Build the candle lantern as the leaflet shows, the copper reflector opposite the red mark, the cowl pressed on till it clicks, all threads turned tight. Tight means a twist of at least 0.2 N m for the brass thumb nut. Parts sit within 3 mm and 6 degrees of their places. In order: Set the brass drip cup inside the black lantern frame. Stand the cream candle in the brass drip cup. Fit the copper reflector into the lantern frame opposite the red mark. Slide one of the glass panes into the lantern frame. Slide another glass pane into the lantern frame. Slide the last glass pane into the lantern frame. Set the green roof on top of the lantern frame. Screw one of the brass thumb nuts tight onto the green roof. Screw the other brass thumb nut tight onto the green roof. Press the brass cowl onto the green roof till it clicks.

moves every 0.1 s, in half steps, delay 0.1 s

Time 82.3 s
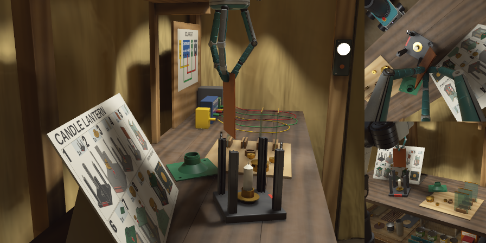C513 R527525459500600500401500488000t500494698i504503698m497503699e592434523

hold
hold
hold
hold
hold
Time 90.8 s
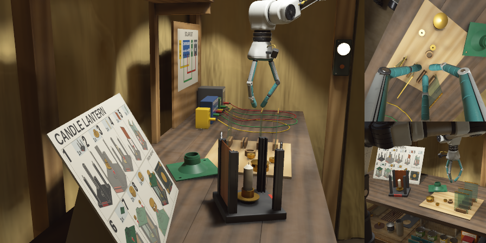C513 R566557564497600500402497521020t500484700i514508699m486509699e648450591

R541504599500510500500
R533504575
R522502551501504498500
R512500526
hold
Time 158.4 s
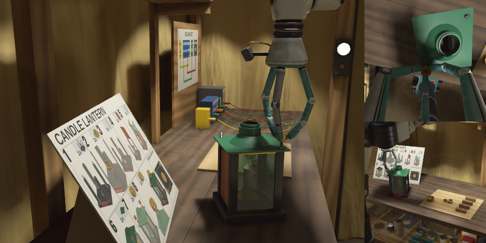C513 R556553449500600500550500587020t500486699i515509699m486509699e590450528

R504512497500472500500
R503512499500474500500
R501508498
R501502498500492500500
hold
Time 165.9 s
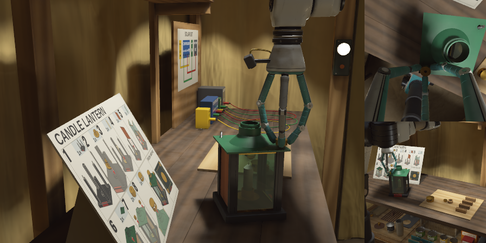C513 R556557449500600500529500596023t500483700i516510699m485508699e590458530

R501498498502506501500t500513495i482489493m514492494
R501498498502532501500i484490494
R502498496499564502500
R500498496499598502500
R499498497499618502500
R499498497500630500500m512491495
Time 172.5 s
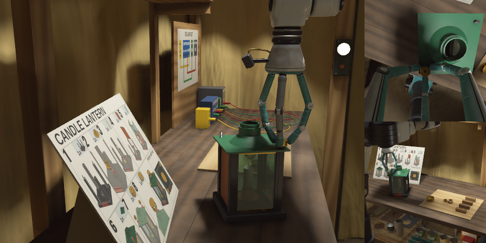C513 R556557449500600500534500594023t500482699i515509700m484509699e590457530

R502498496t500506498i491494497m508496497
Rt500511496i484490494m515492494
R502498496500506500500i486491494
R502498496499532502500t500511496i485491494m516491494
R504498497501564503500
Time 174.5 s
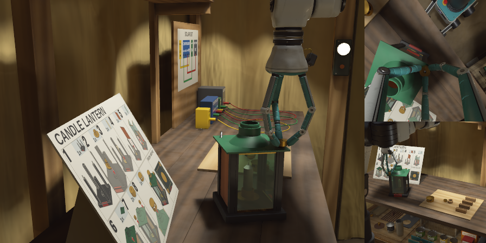C513 R556557449500600500499500400019t500484699i513507699m486508699e590456529

R500498496500636500500e502506505
R499498497499636502500
R499498497500636500500
R499498497500636500500e502508505
R501498498500636500500
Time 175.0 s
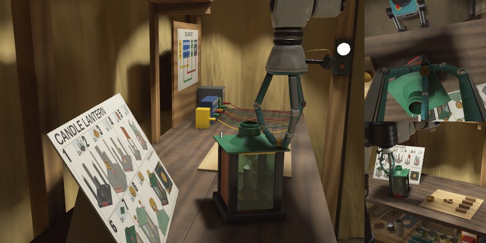C513 R556557449500600500414500449019t500484699i513507699m486508699e590457529

R501498498500636500500
R501498498500634500500e502506505
R501498498500634500500
R501498498502636501500
R501498498502636501500e500508500
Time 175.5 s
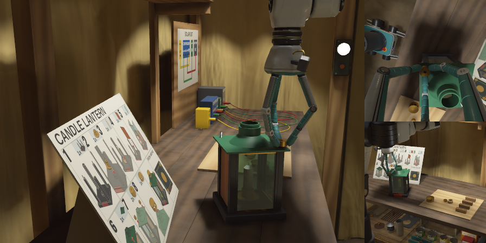C513 R556557449500600500412500547019t500484699i513508699m486508699e590458530

R501498498501634503500t500512496i483493494m516490493
R503498499499622502500t500504499i494497498m506496498
R503498499499604502500t500499500i501500500m499500500
R503498499500568500500t500498500i501501500m499500500e501504503
R504498497500528500500t500498500i501501500m498500500
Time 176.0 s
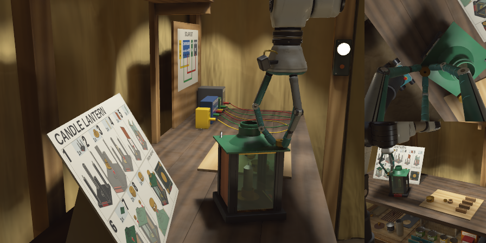C513 R556557449500600500482500598022t500483699i515508699m484509699e591461531

R502496496500478500500t500498500i501502500m498501500
R502496496500438500500t500498500i501502500m498501500
R502494496500402500500t500499500e500490500
R502494496500382500500t500499500i502501500
R502496496502370501500i502501500
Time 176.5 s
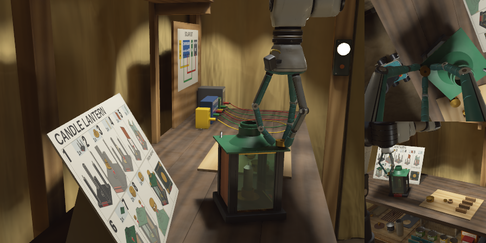C513 R556556449500600500452500588027t500480699i516510699m482510699e591460531

R504498497502366501500t500498501m499501500e500490500
R504498497500364500500i501500500
R502498496501364498500i501500500
R502498496501366498500e499492497
R502498496502366501500
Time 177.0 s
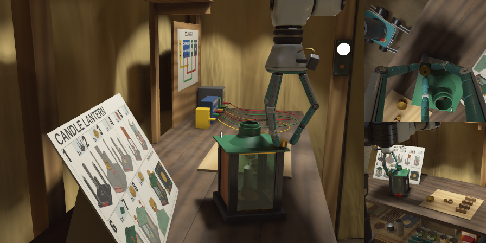C513 R556556449500600500400500506031t500478700i519511700m481511699e590458530

R504498497500366500500
R504496497500364500500e500490500
R503498499500364500500
R501498498502364501500
R504500497502364501500
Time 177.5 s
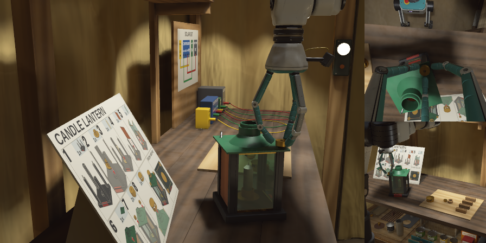C513 R556556449500600500443500418031t500478700i519511700m481511699e590456530

R503498499503366499500e499496497
R503498499501366498500
R501498498500366500500e498492499
R501500498500364500500
R501498498500364500500
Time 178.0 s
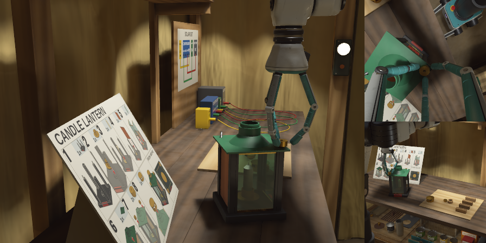C513 R556556449500600500539500408031t500478700i519511700m481511699e590455529

R501498498502364501500
R501498498502364501500
R501498498500364500500
R501498498500364500500
R501498498500366500500
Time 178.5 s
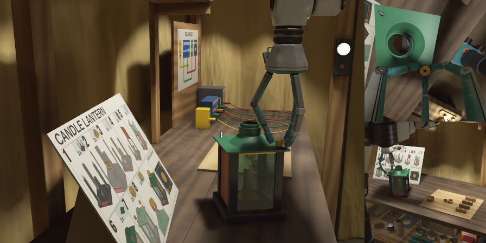C513 R556556449500600500599500486031t500478700i519511700m481511699e590455529

R501500498500366500500
R502500496500366500500
R502502496500366500500t500504500i498498500m502499500
R502502496502378501500t500506500i496497500m504498500
R501502498502396501500t500506500i496498500m504498500
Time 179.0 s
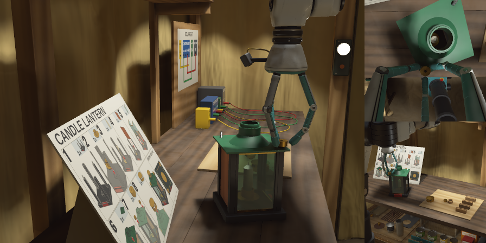C513 R556556449500600500564500576028t500480700i518510700m482510699e590456530

R501500498500432500500t500506500i495498500m504498500
Rt500501500i495498500m504498500
R503500499500490500500t500503499i499499500m502500500
Rt500509496i491494496m510495496
Rt500517494i483489493m518491493
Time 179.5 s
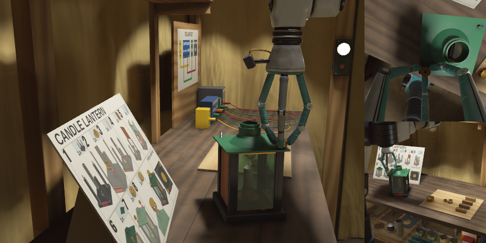C513 R556557449500600500531500595022t500483700i514509700m484508700e590456530

R503498499500506500500t500520492i478486489m523488490
R503498499500532500500t500519493i478486490
R503498499500564500500
R502498501500598500500
R502498501500620500500
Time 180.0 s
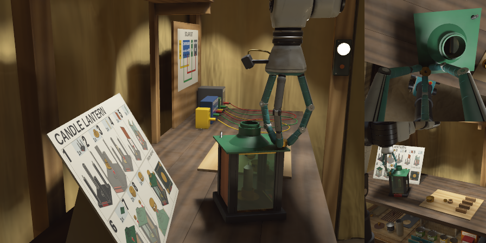C513 R556557449500600500552500586019t500485699i514508699m486507699e590457530

R502498501500632500500
R503498499500636500500
R503498499500636500500
R504498500500636500500
R504498500500636500500
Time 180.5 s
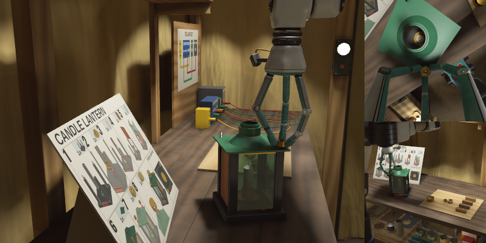C513 R556557449500600500600500505019t500485699i514508699m486507699e591460531

R504498500500636500500
R505498498500636500500m522490492e492446485
R505498498500638500500
R505498498500638500500
R506498496500638500500e497494496
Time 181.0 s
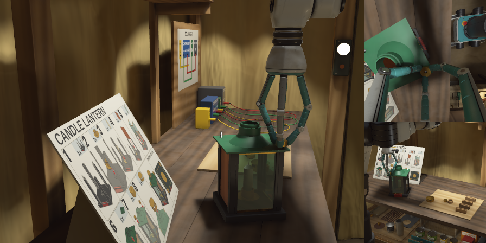C513 R556557449499600500557500417019t500485699i514508699m486508699e590457530

R504498495500636500500
R504498495500636500500t500518494m522487490
R504498495500634500500i476490490m521484490e500506500
R503498495498634499500
R503498495500636500500i475491490m520483490
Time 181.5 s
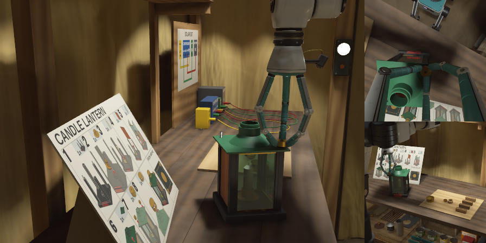C513 R556557449499600500459500409018t500486699i514506699m487510699e590457530

R503498495500636500500e500510500
R502498496500636500500
R500498496499634502500
R500498496499636502500t500517494i476491490m520483490e501508503
R499498497499636502500
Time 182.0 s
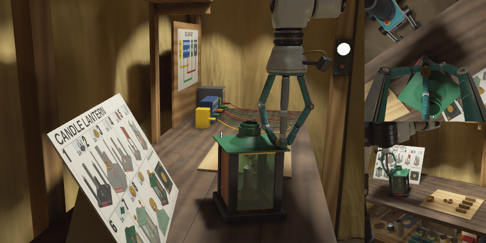C513 R557557449500600500401500487018t500486699i514506699m486510699e590459530

R499498497500636500500t500515495i477493491m518484491
R501498498500634500500t500517494i475492490m520483490e501510503
R501498498500634500500t500511497i482496494m514487494
R500498500500634500500t500509497i486496495m512490495
R502498501500622500500t500503499i495498498m504497498e501508503
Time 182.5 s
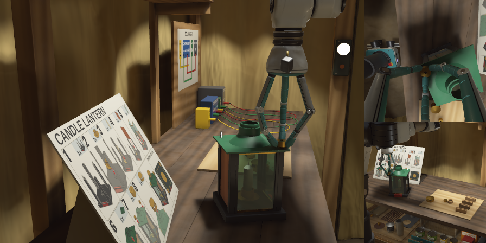C513 R556557449500600500437500578019t500485699i513508699m485509699e590461530

R502498501500604500500t500500499i501500500m500501500
R504498500500568500500t500499500m499501500
R504498500500528500500t500499500i501502500m498501500
R504496500500478500500t500498500i501502500m497501500
R504496497502438501500t500497500i501503500
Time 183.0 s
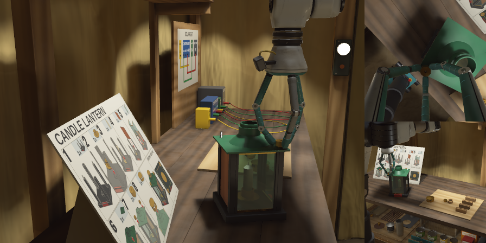C513 R556557449500600500488500599024t500483699i517508699m483510699e591462531

R504494497502402501500e500488500
R502496496500382500500
R502496496500370500500t500499500i501500500e500488500
R502496496500366500500t500499500i501500500
R502496496500364500500t500499500i501500500e500486500
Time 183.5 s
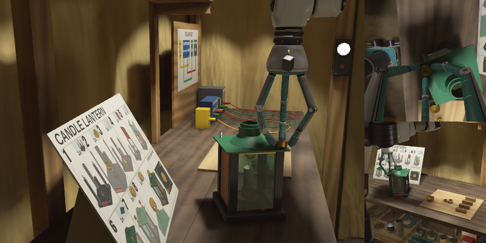C513 R556557449500600500422500562029t500480699i518511699m482511699e591460531

R504498497500364500500
R503498499500366500500t500499500
R503498499500366500500e498492499
R501498498500366500500
R503498499502364501500e499490497
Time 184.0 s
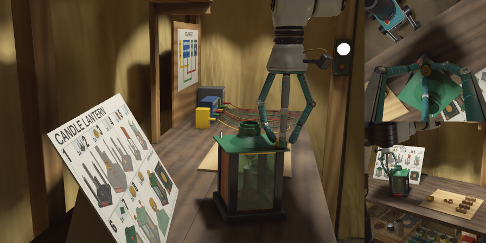C513 R557557449500600500406500466031t500478699i518511699m482511699e591458531

R501496498502364501500
R503498499503364499500
R504502497501364498500e499494497
R501498498501366498500
R501498498500366500500
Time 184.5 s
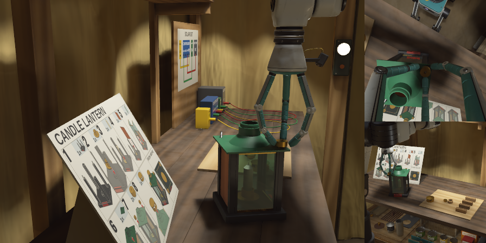C513 R557557449500600500480500402031t500478699i518511699m481511699e590456530

R501498498500364500500e499496502
R501498498500364500500
R499498497502364501500e500492500
R499498497502366501500
R499498497500364500500e500492500
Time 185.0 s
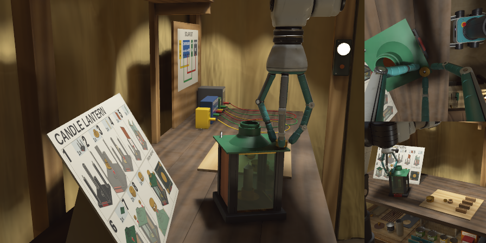C513 R556556449500600500573500432031t500478699i518511699m481511699e590455530

R501498498500364500500
R501498498500364500500
R502500496500366500500
R502498496500366500500
R502500496500366500500
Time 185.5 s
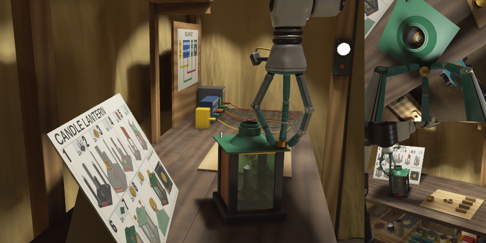C513 R556557449500600500596500527031t500478699i518511699m481511699e590454529

R502500496500366500500t500502500i498499500m502499500
R502502496500378500500t500504500i496498500m504498500
R502502496500396500500t500504500m504498500
R502502496500432500500t500504500i496498500m504498500
Rt500499500i496497500m504498500
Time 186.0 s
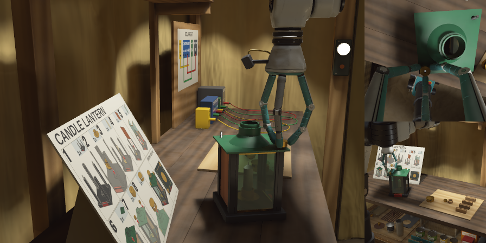C513 R556557449500600500538500592023t500482699i515509700m485509699e590455529

Rt500502499i497497499m503498499
Rt500509497i489492495m511494496
Rt500516495i480488491m519489492
Rt500517494i478487490m522488490
Rm522489491
R501496498502516501500t500523491i470482485m530484486
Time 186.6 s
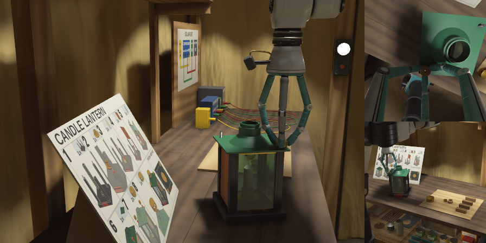C513 R556557449500600500530500595019t500484698i514509699m487507699e590456529

R501496498502546501500t500524490i467480483m532483484
R501498498499580502500
R501498498499608502500m532484484
R501496498499624502500
R502496496500632500500
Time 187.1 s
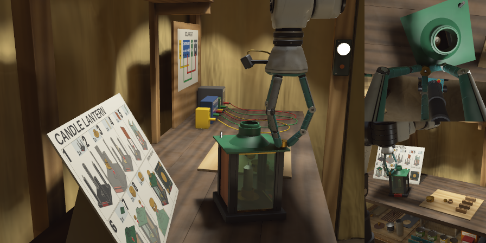C513 R556557449500600500572500570018t500485698i513509699m487506698e590457530

R502496496500634500500
R501498498500634500500e495472491
R501498498500632500500
R502496496500632500500
R504496497500634500500e499498502
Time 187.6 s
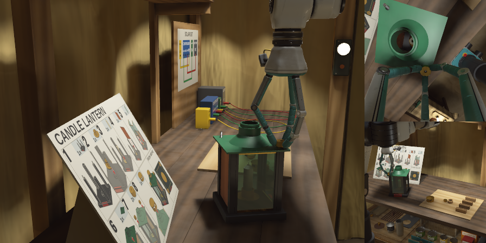C513 R556557449500600500597500477018t500485698i514509699m487507698e590456529

R503498499500634500500t500524491m532485485
R504498497500634500500
R504496497500632500500e502506505
R504498497500626500500
R502498496500614500500
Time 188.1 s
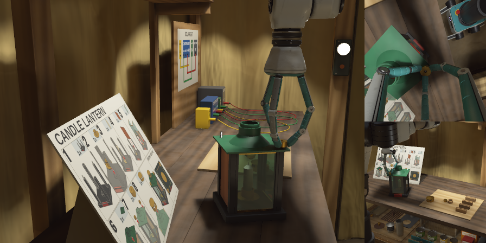C513 R556557449500600500533500406018t500485698i514508699m487507698e590456529

R502498496502596501500e499502497
R502498496502582501500
R503498495500570500500
R502498496500566500500i466482483
R502498496500564500500
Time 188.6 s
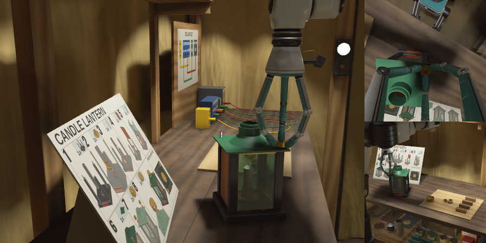C513 R556558449500600500466500406018t500485698i514508699m488507698e590457529

R502498496500566500500
R503498495499566502500e502502505
R503498495499566502500
R503498495500564500500
R503498495500564500500
